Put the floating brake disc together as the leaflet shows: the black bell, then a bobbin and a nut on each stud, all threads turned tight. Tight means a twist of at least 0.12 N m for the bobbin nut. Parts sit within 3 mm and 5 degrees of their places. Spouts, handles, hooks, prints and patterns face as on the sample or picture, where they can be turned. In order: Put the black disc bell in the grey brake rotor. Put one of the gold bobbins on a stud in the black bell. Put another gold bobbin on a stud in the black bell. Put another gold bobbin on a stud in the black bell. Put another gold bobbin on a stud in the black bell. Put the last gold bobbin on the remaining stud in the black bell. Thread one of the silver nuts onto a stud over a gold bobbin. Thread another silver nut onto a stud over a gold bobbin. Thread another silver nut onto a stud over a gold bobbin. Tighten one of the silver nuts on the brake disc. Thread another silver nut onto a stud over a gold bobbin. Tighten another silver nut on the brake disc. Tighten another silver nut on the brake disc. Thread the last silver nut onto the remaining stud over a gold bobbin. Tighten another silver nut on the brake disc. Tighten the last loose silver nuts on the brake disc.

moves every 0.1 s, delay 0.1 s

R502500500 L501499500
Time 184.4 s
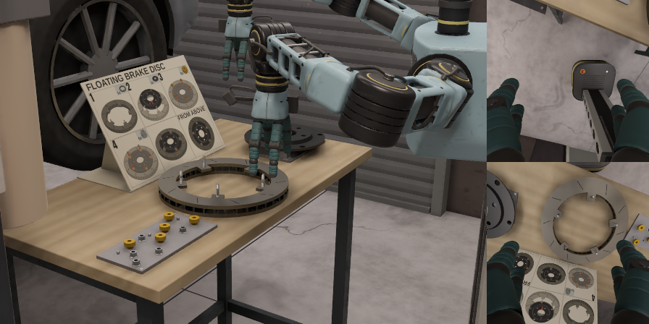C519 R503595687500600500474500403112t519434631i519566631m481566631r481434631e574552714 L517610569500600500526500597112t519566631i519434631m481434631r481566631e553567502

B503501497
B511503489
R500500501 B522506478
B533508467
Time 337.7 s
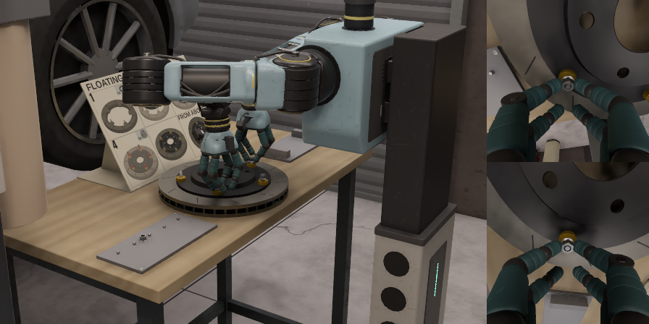C519 R512654697504599510410500543010t519487631i519513632m481513631r481488631e568583740 L492654643507599492578500563010t519513631i519487631m481489631r481512631e459576581

R505500496500541500500t500526483i500461471m500464473r500536473 L495499497500541500500t499474483i500539471m500537472r500464473
R506499494500555500500t500524485i500463473m500471478r500529478 L493499497500554500500t499474484i500539471r500468476e500494503
R506499492500563500500t500523487i500464475m500473480r500527480 L492499498500563500500t500475486i500537474m500530478r500470479e500492504
R505499490500566500500t500526485i500461470m500469476r500531476 L491499499500566500500t500474484i500540469m500532474r500468475
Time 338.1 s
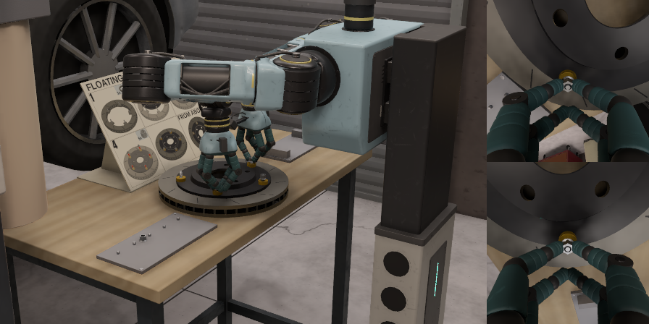C519 R514654696509599506444500583006t519489629i519511630m481505627r481495627e568585740 L490654642501599490599500515006t518511629i519489630m481496628r481505627e460574582

R502499490500567501500t500527483i500459467m500468473r500532473 L491499502500566500500t500473484i500541468m500533473r500467474
R501499489500567501500 L492499503500566500500
R499498490499567501500 L493499505500566500500e501495503
R497498490499567500500m500468474r500532474e504504501 L494499507500566500500e501492502
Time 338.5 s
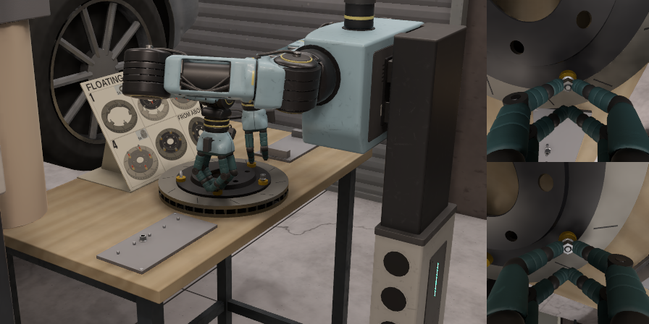C519 R515654692510599498523500597006t519489629i519511630m481505627r481495627e569588740 L487654643494599492578500438006t519511629i519489630m481496628r481505627e460572583

R495498491499567500500e503503501 L496498508500566500500e500492501
R493498492500567500500 L497498508500566500500t500473484i500540469m500532474r500468475e501494501
R492499494500567500500 L499499509500566500500e500495498
R491499496500567501500 L501499509500566500500e500495498
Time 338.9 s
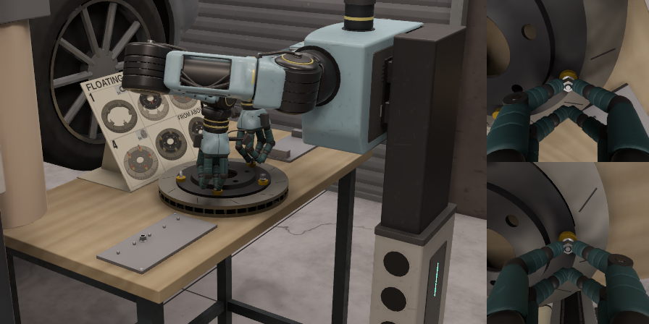C519 R513654689506599491588500548006t519489629i519511630m481505627r481495627e570590740 L485654646489599499507500400006t519511630i519489630m481496628r481505627e460570583

R491498498500567501500 L503499509500567500500e500496498
R491498500500567501500 L505499508500567500500e500496498
R491498502500567500500 L507499507500566500500t500474485i500539470m500532475r500469476e500496498
R492498504500567500500 L508499505500566500500e501496500
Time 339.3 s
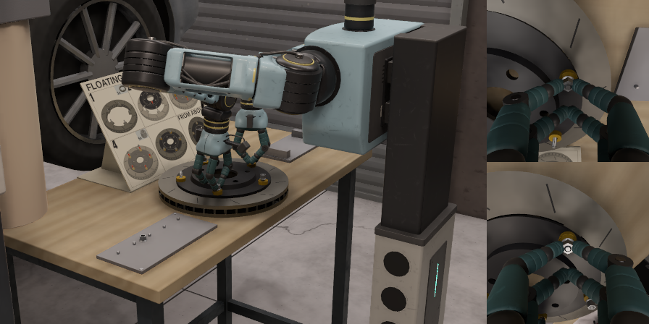C519 R509654689497599490595500468006t519489629i519511630m481505627r481495627e572591740 L486654649492599507431500427006t519511630i519489630m481496628r481505627e460569582

R493498505500567500500 L509499504500566500500
R495498507500567500500 L510499502500566500500
R496498508500567500500 L510499500500566500500
R498498508500565500500 L510499498500566500500e500498500
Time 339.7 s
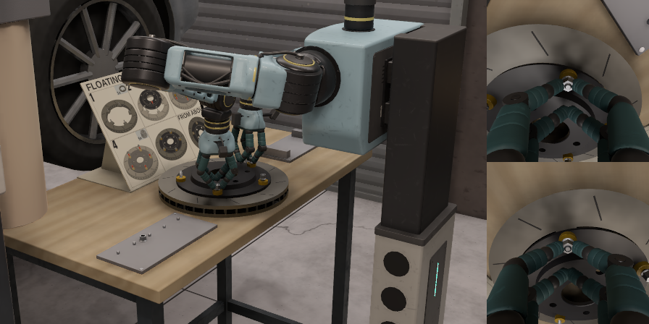C519 R506654692491599495540499408006t519489629i519511630m481505627r481495627e573594740 L489654651500599510400500501006t519511630i519489630m481496628r481505627e460568582

R500498507500555500500 L509499496500567500500e500498500
R501498505501542500500 L509499494500567500500e500498501
R501498503501525500500 L507498493500567500500e500500501
L506499492499564500500e500500504
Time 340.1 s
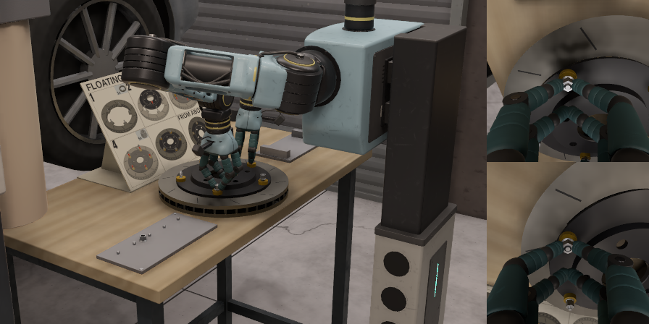C519 R506654694490599502477500403006t519489629i519511630m481505627r481495627e572595739 L493654649507599507433500574006t519511630i519489630m481496628r481505627e460567582

L504499493499554500500e500500504
L503499494500542500500
L502498496500525500500
R500498499
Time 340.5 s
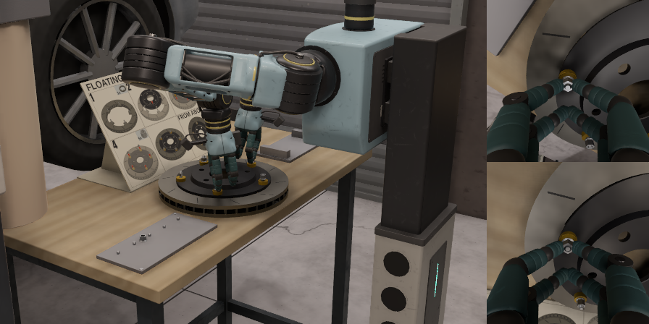C519 R506654695490599503471500404006t519489629i519511630m481505627r481495627e573596739 L494654647510599501490500599006t519511630i519489630m481496628r481505627e460568583

L501499499500503500500
hold
hold
R501498499500498500500t500521488i500466477m500474481r500526481 L501498500500499500500t500480490i500532480m500525483r500475484
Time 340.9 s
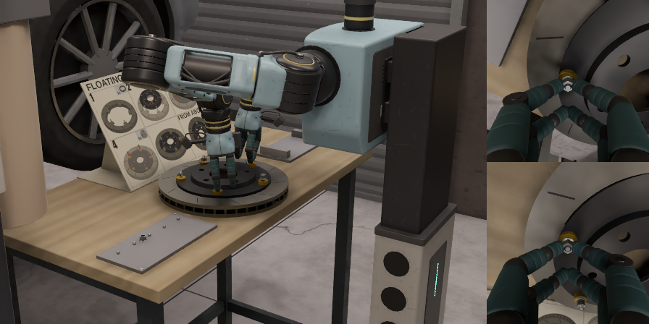C519 R506654695490599503471500404006t519489629i519511630m481505627r481495627e572596739 L494654647510599500496500600006t519511630i519489630m481496628r481505627e460568583

R501498499500496500500t500507497i500487494m500490495r500510495 L501498500500496500500t500493497i500512495m500509495r500491496
R501498498500488500500t500499500i500501500m500501500r500499500 L500499501500488500500t500501500i500499500m500499500r500501500
R501498496500478500500t500497500i500503500m500503500r500497500 L500499503500478500500t500503500i500497500m500497500r500503500
R501499494500462500500t500496500i500504500m500504500r500496500 L499499505500462500500t500504500i500496500m500496500r500504500e500499499
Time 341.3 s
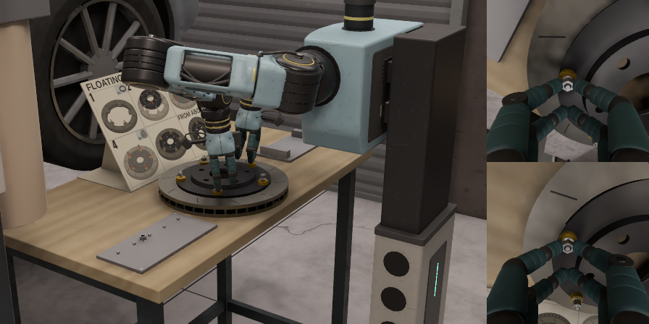C519 R506654694489599502484500401011t519487630i519514631m481507628r481493628e573595739 L494654647511599501482500598011t519513630i519486631m481493628r481507628e460568582

R502500491500447500500 L498499506500447501500e500498499
R503500491501438500500 L496500506500437501500i500499499e500498499
R505500491501434500500t499500500i500502500m500502500r500498500 L494500506500434500500t500499500i500499499m500496500r500502500e500499499
R506499492501434500500t500501500m500504501r500497501 L492499505500433500500t500501501i500499500m500494502r500505502e500500500
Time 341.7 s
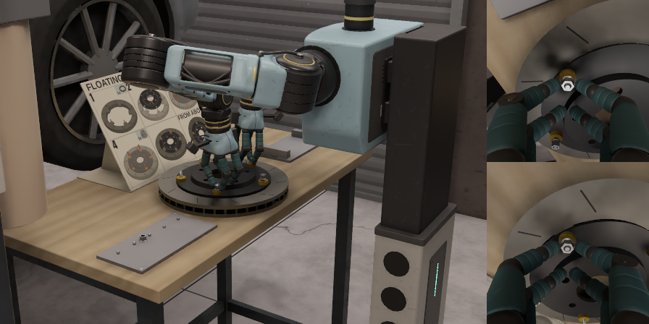C519 R507654691491599495552500415016t519484630i519516631m481510628r481490628e573593740 L492654650506599508422500563016t519516630i519484631m481490628r481510628e460567582

R508500493500434500500t500499501i500502500m500506502r500494502 L492499503500433500500i500498500m500493502r500506502e500500500
R509499495500434500500t500498501m500506502r500494502 L492499501500433500500t500502501m500494502r500506502e500500501
R510500496500433500500m500506502r500494502 L492500499500433500500
R510499498501433500500r500496502 L492500497500433501500t499501500m500497501r500503501
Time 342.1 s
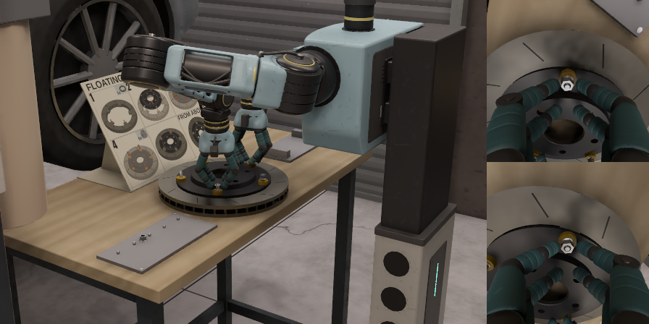C519 R510654689498599490598500480019t519483631i519518631m481515630r481485630e572591740 L488654651499600510401500485018t519517631i519482631m481484630r481516630e460567582

R510499500501434500500t500499500m500503501 L492500495500433501500
R510499502500434500500r500498501 L493499493501433501500e500503502
R509500504500434500500 L494499492501433500500t500501500e500502501
R508500506500433500500 L496499491500433500500e500503503
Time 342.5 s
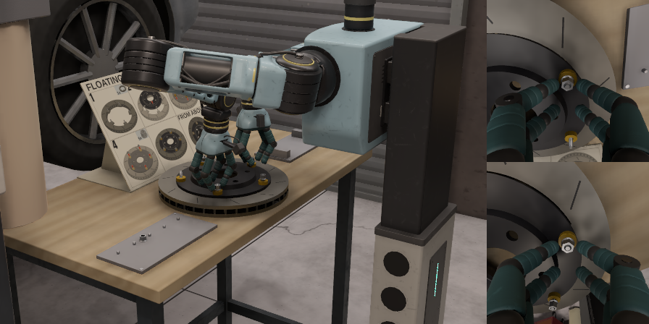C519 R513654690506599491581500559020t519482631i519518631m481518631r481482631e571589740 L485654649491599506445500417019t518518631i519482631m481482631r481517631e460569582

R507500507501433500500 L498500491500433500500e499505501
R505499508501434500500 L501500490500433500500e499505501
R503499509501434500500 L502500490500433500500e499505500
R501499509500434500500 L504499490500433500500e500504502
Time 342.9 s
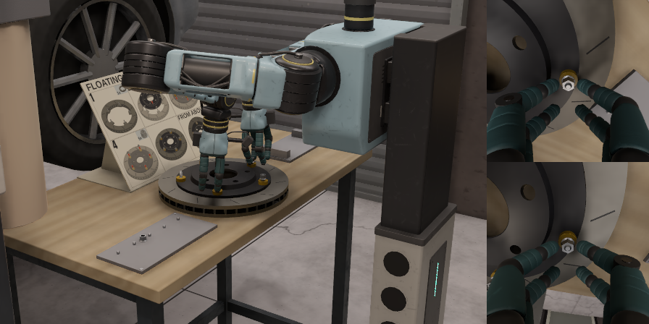C519 R515654693510599499512500599020t519482631i519518631m481518631r481482631e569587740 L485654645490599497524500403020t518518631i519482631m481482631r481517631e460570583

R499500509500434500500 L506499491500433501500
R498500508500434500500 L508499493500433501500
R496500507501433500500 L508500494500433500500
R494499506501433500500 L509500496500433500500e500508499
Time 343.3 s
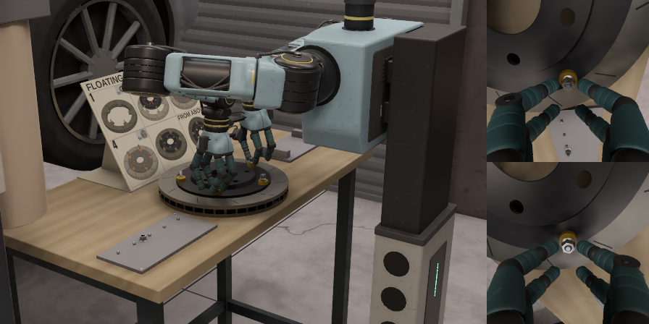C519 R514654696507600506435500576020t519482631i519518631m481518631r481482631e568585740 L487654643495599491588500453020t518518631i519482631m481482631r481517631e460573583

R493499504501434500500e497490500 L510500497500433500500e500505499
R492499503501434500500 L511499499500433500500e500504498
R491499501500436500500 L510499501500435500500e500505497
R492500500500445500500 L508500502500445500500e500504498
